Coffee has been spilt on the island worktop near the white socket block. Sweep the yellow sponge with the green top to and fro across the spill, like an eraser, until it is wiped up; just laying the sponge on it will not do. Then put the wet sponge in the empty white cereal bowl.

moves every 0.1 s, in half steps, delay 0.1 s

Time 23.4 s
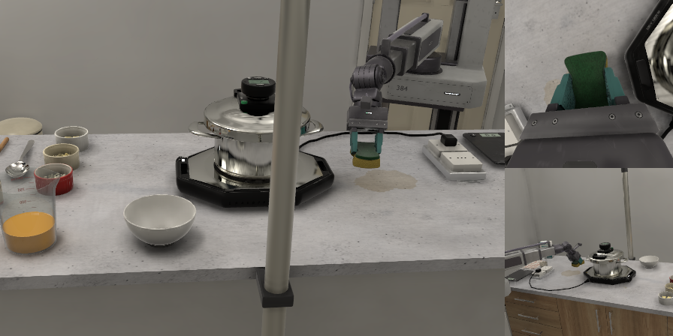C525 R573653601497584445400500506048e586611650

hold
hold
R499502504
R496504524504500499500
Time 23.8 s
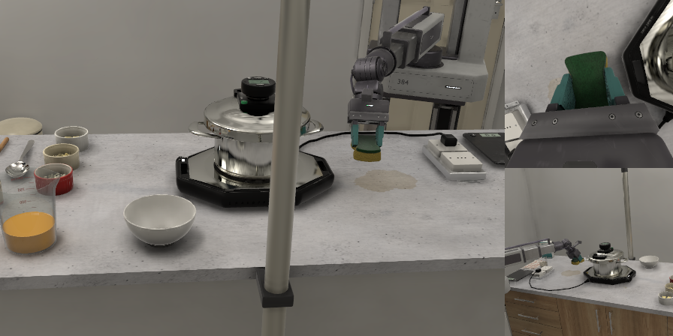C525 R573650601497584446400500506048e586609650

R492506550506502500500
R490506579509502499500
R487508600509502499500
R486508610509502499500
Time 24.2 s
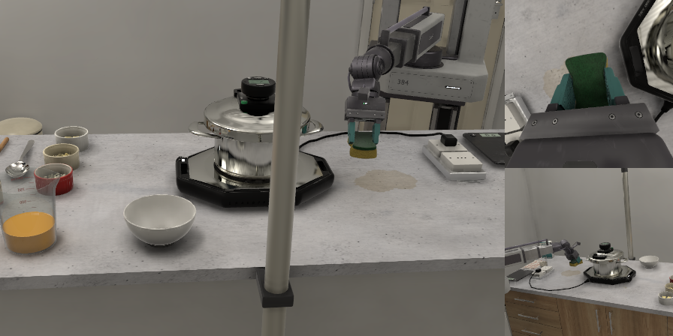C525 R571651613497587450400500507048e585609661

R485506612506502500500
R487502612504502499500
R486502614504502499500
R487502612
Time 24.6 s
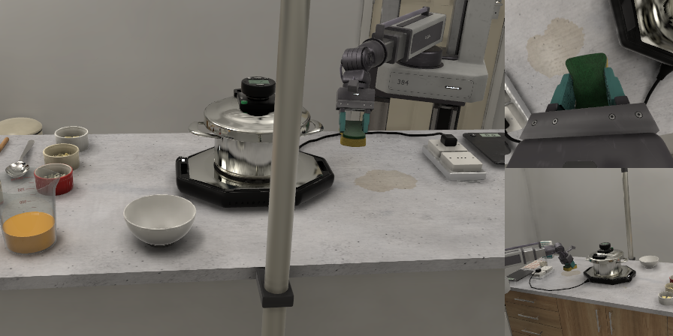C525 R569652635497588453400500508048e585609680

R486502610
R487502600
R489502590
R492502569502502501500
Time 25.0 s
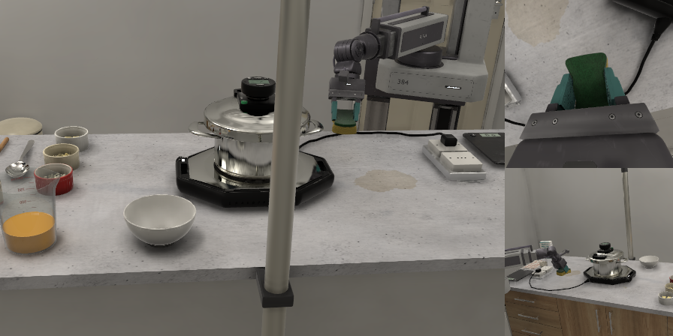C525 R566653656497589454400500508048e585609698

R492502550
R494502528
hold
R499500502
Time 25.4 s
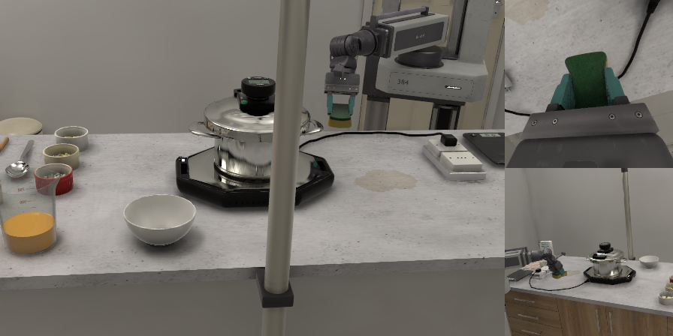C525 R565653665496589455400500509048e585609704

hold
hold
B501499500
B503495501
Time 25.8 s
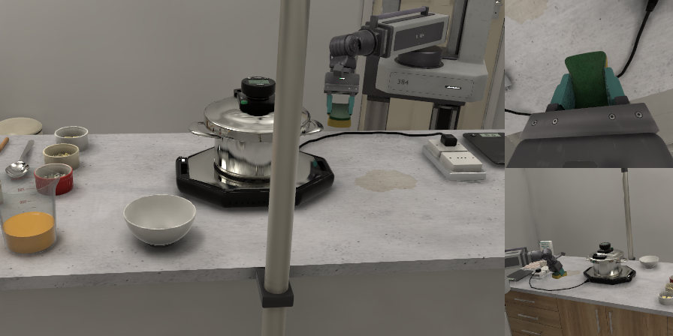C525 R565653665496589455400500509048e585609704

B504489502
B507482503
B510477504
R499502497 B511472505
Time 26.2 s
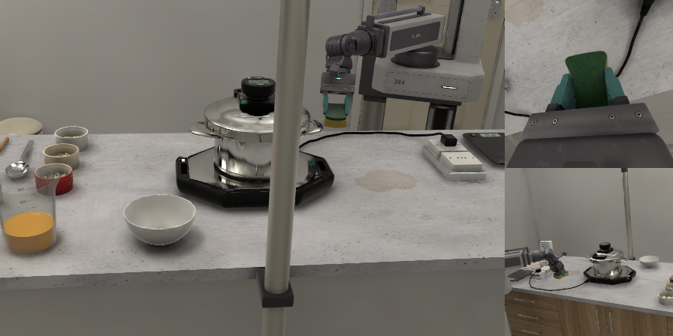C525 R560653664496589455400500508048e578609702

B513466506
B515461506
B517457507
B519453508
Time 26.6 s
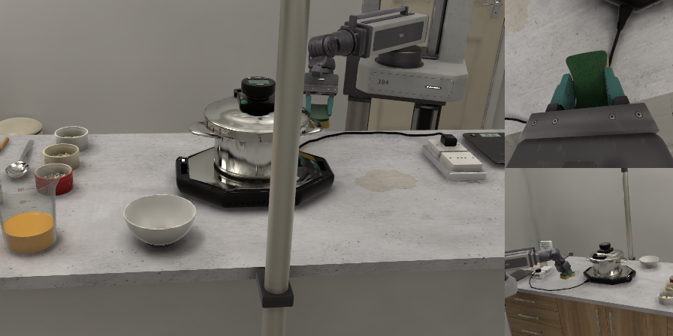C525 R545653660497589455400500507048e562609699

B519449509
B520444509
B521441510
B522438510
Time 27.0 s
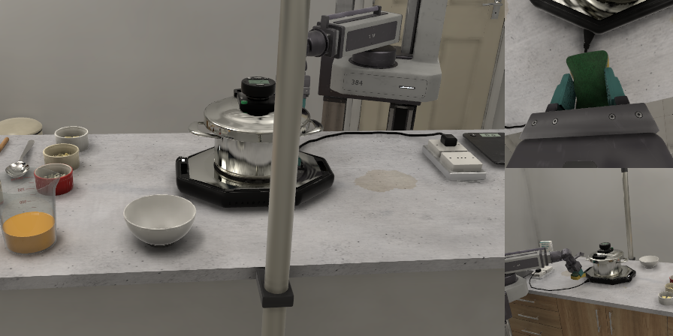C525 R520653654498589455400500503048e538609695

B522436511
B522433511
B522432511
B522431511
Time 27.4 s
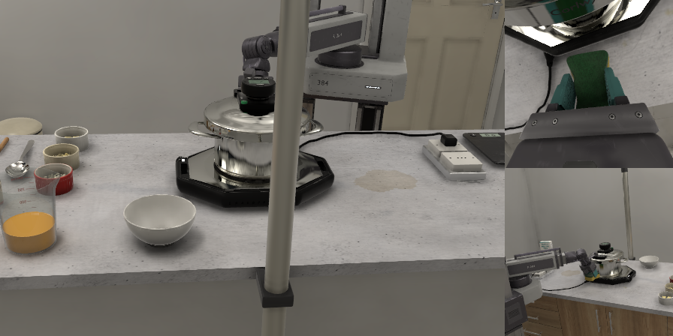C525 R497653649500589455400500501048e510609689

B521431512
B520431512
B520431511
B519432511
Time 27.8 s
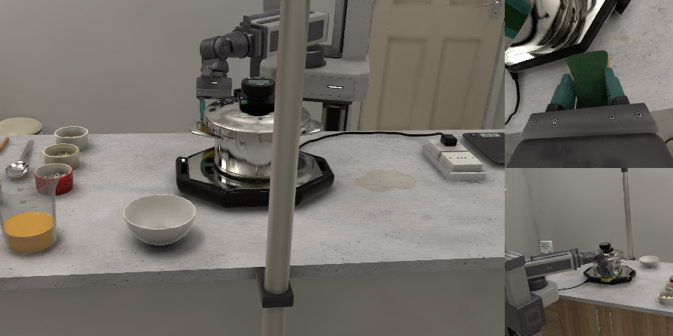C525 R469653643501589455400500497048e481609683

B518433511
B517436510
B515438510
B514442510
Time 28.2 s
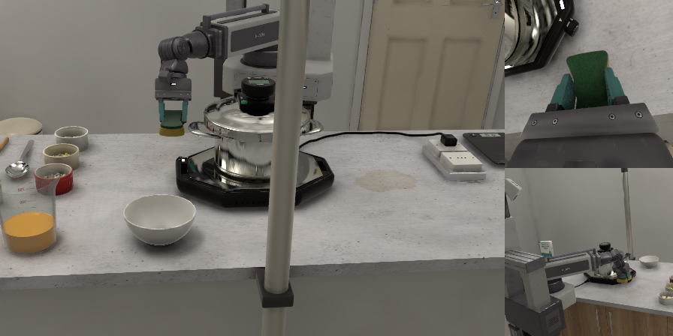C525 R443653637503589455400500494048e454609678

B513446509
B511450508
B510455507
B509459507
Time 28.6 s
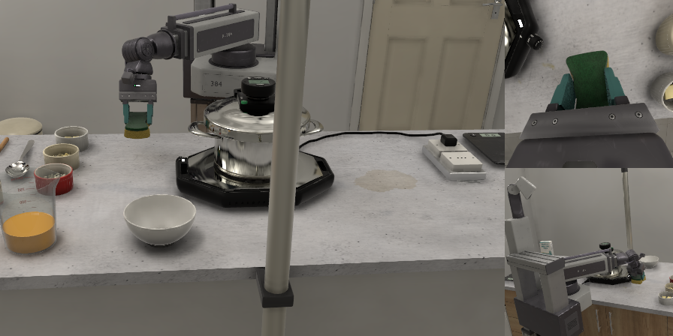C525 R422653633504589455400500491048e434609674

B508464506
B506470505
B504475504
B504481503
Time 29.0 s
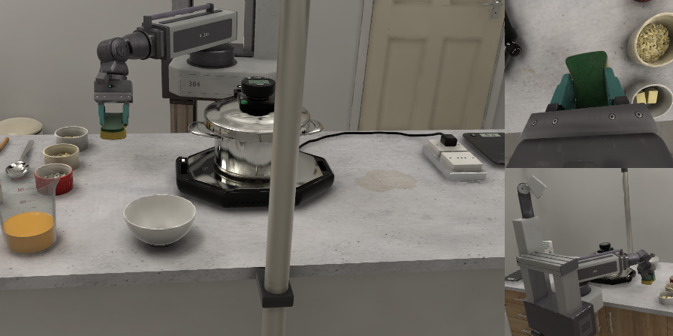C525 R409653630505589455401500489048e421609672

B503487502
B501493501
hold
hold
